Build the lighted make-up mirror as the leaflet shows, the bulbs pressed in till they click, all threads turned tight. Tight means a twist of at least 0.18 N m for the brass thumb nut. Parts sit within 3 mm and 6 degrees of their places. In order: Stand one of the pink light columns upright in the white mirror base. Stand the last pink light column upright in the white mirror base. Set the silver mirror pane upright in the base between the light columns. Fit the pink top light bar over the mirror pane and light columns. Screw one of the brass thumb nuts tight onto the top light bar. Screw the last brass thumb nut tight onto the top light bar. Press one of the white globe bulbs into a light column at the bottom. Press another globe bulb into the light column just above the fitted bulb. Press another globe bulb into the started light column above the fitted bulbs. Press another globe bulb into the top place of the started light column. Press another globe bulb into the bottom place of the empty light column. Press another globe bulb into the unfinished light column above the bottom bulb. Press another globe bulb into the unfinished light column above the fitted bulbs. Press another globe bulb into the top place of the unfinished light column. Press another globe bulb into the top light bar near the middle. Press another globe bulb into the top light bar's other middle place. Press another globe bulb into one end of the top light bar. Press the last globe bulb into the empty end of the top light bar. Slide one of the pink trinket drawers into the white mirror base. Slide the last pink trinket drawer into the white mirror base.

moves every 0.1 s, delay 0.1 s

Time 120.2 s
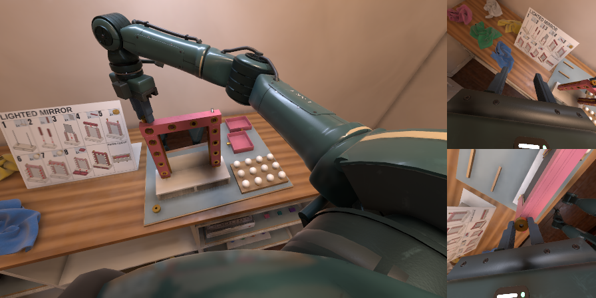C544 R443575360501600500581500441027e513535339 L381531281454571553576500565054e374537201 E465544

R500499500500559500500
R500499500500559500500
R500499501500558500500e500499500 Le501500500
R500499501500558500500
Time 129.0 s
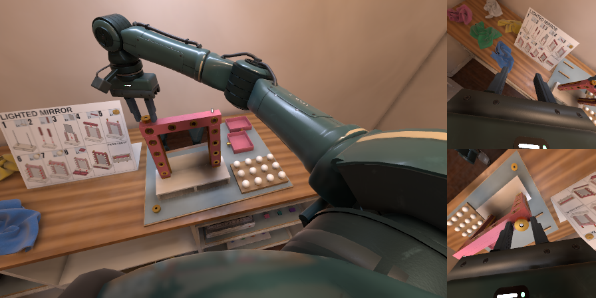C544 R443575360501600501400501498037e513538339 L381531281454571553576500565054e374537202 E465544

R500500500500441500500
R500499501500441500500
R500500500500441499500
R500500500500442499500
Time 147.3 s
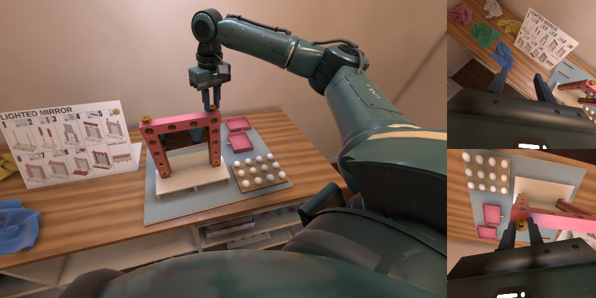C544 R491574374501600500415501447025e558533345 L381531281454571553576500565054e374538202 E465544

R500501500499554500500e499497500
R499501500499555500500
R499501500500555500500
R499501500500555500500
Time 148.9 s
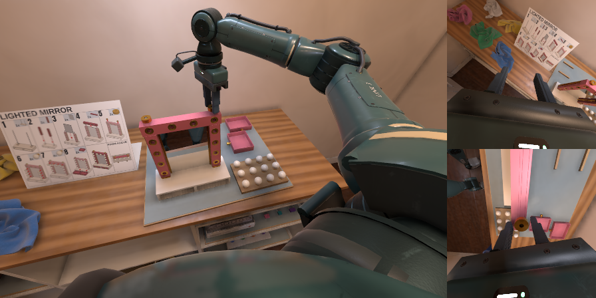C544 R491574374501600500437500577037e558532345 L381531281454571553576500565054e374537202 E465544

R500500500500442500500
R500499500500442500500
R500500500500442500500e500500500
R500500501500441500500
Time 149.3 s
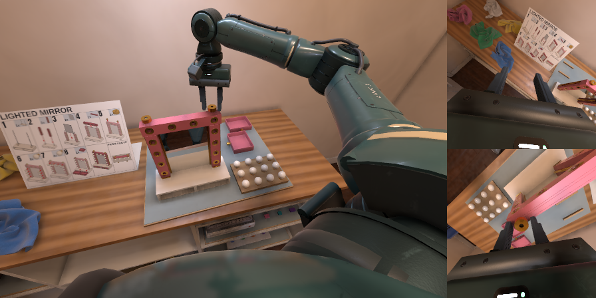C544 R491574374501600500400501501037e558533345 L381531281454571553576500565054e374537202 E465544

R500500500500441500500
R500500500500442500500e500500500
R500500500500442500500
R500500500500442500500
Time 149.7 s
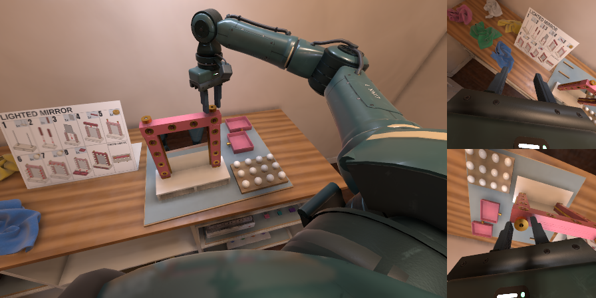C544 R491574374501600500428500431037e558533345 L381531281454571553576500565054e374538202 E465544

R500501500500441500500e499498500
R500500500500441500500
R500499500500442500500
R500500500500442500500
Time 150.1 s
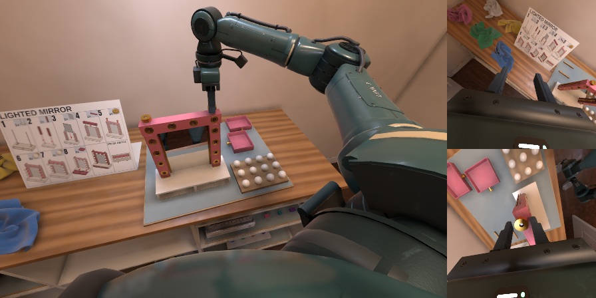C544 R491573374501600500519500402037e558532345 L381531281454571553576500565054e374537202 E465544

R500501500500441500500
R500500500500441500500e500498500
R500500500500441500500
R500500500500441501500
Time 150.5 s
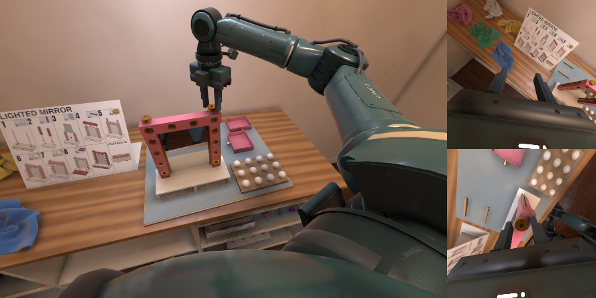C544 R491574374501600500588499453037e558533345 L381531281454571553576500565054e374537202 E465544

R500500500500442501500
R500500500501442500500e500497500
R500500500501442500485
R500500500500442500500
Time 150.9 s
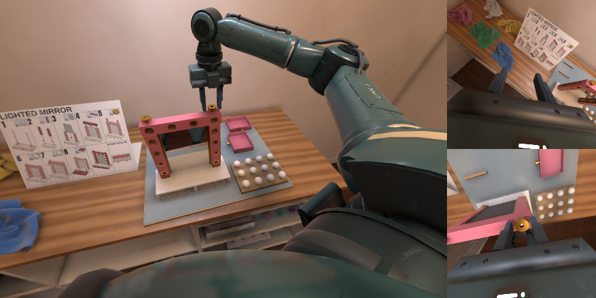C544 R491574374501600500592499538037e558533345 L381531281454571553576500565054e374537202 E465544

R500500500500447500500
hold
R500500500500502500500
R500500500500530500500
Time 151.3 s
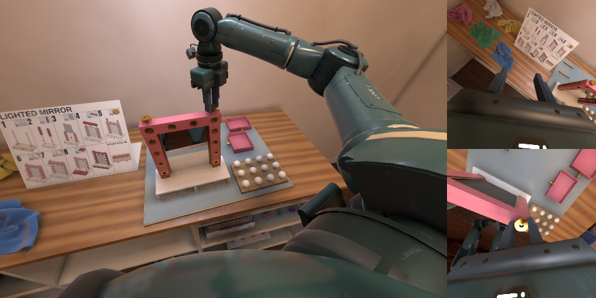C544 R491574374501600500558500581025e558534345 L381531281454571553576500565054e374537202 E465544

R500500500500549500496e500498500
R500500500500557500500
R500500500500558500500
R500500500500559500500e500498500
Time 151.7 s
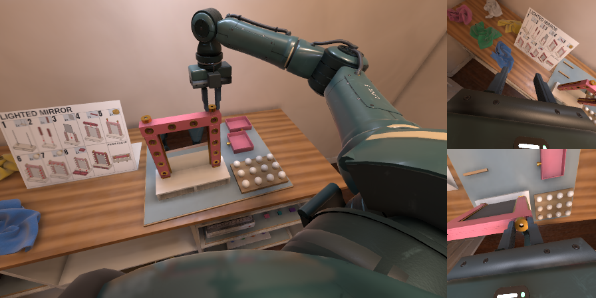C544 R491574374501600500597499523025e558534345 L381531281454571553576500565054e374537202 E465544

R499500500500559500500
R499500500500559500500
R499500500500558500500
R499500500500558500500e499497500
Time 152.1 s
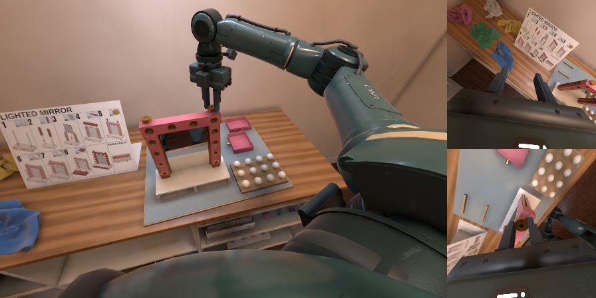C544 R491574374501600500585499448025e558534345 L381531281454571553576500565054e373537202 E465544

R499500500500558500500
R499500500500559500500
R499500500500559500500
R499500500500558500500e500499500
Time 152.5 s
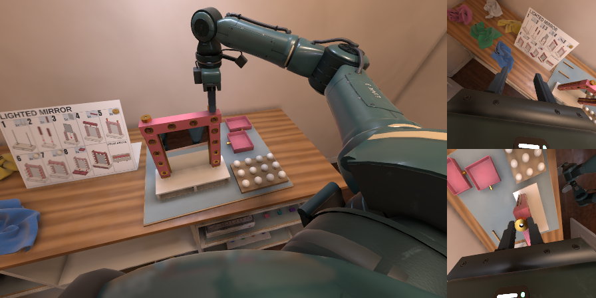C544 R491573374501600500503500400025e558533345 L381531281454571553576500565054e374537202 E465544

R499500500500559500500
R499500500500559500500
R499500500500558500500e499497500
R499500500500558500500
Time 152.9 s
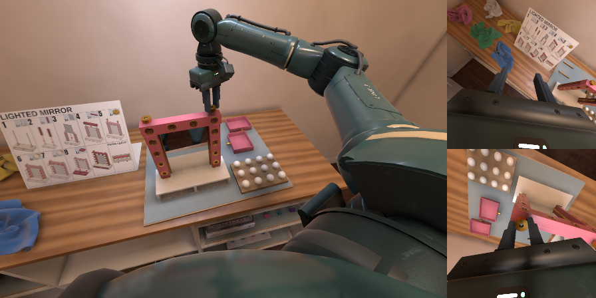C544 R491574374501600500424501434025e558533345 L381531281454571553576500565054e373537202 E465544

R499500500500558500500
R499500500500558500500
R500500500500559500500e500497500
R500500500500559500500
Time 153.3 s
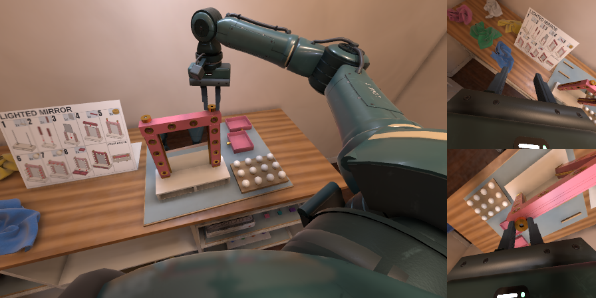C544 R491574374501600500401501516025e558533345 L381531281454571553576500565054e373537202 E465544

R500500500500558500500
R500500500500559500500
R500500500500555500500
R500500500500534500500
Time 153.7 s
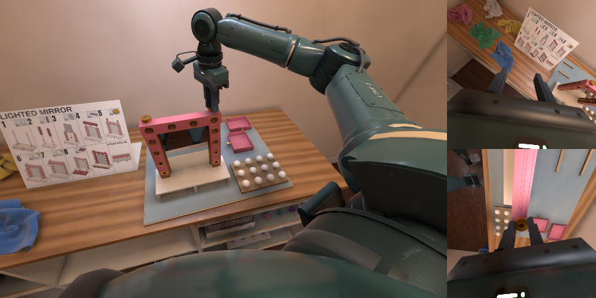C544 R491574374501600500450500586025e558532345 L381531281454571553576500565054e374537202 E465544

R500500500500512500500
hold
hold
R500500500500524500500e500497500
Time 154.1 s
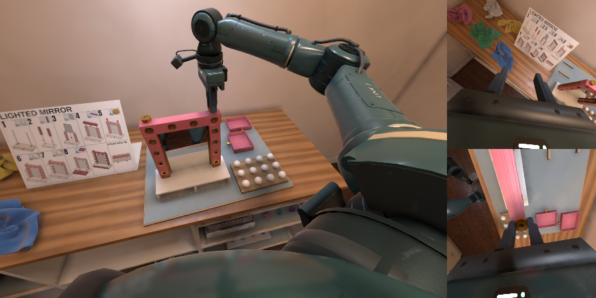C544 R491574374501600500468500595025e558533345 L381531281454571553576500565054e374537202 E465544

R500500500500544500512
hold
R500500500500497500500
R500500500500469500500
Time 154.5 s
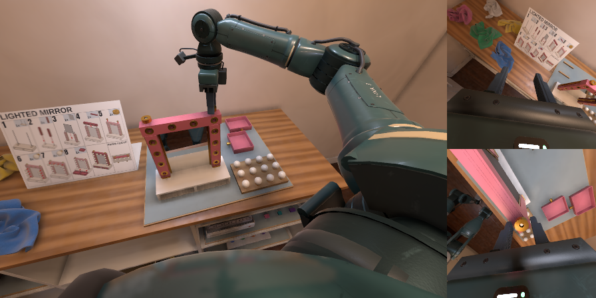C544 R491574374500600500505500600037e558533345 L381531281454571553576500565054e374537202 E465544

R500500500500451500500e499497500
R500500500500443500500
R500500500500442500500
R500500500500442500500
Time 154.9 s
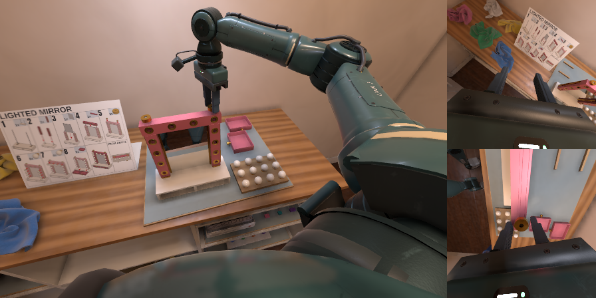C544 R491573374500600500437500577037e558532344 L381531281454571553576500565054e374537202 E465544

R500500500500442500500e500499500
R500500500500442500500
R500500500500441500500
R500501500500441500500
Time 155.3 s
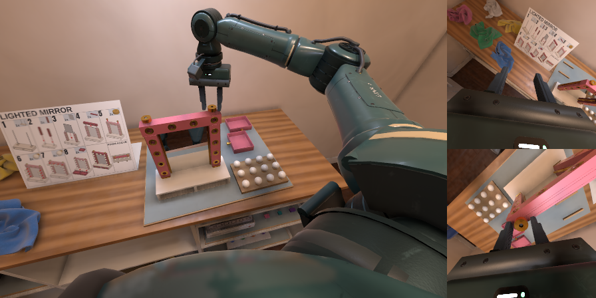C544 R491574374501600500400501501037e558532345 L381531281454571553576500565054e374537202 E465544

R500500500500442500500e500500500
R500500500500441500500
R500500500500441500500
R500500500500442500500e500500500
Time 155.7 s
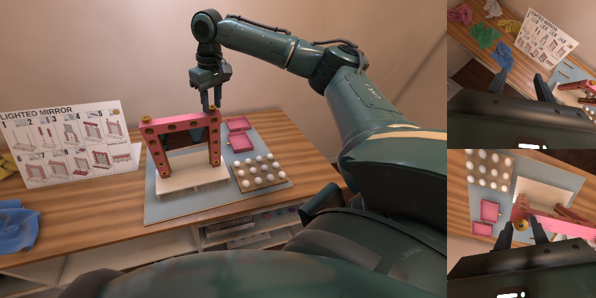C544 R491574374501600500436500423037e558533345 L381531281454571553576500565054e374537202 E465544

R500500500500442500500
R500500500500442500500
R500500500500441500500e499497500
R500500500500441500500
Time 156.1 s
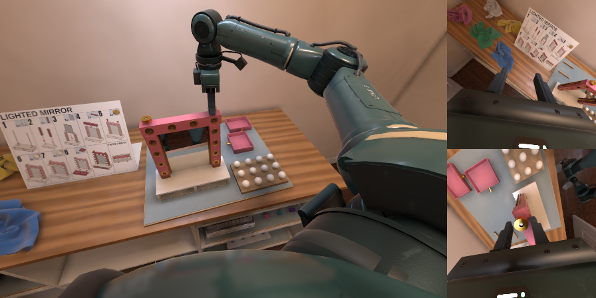C544 R491574374501600500519500402037e558534345 L381531281454571553576500565054e374537202 E465544

R500500500500442500500
R500500500500442500500
R500500500500441500500e500499500
R500500500500441501500
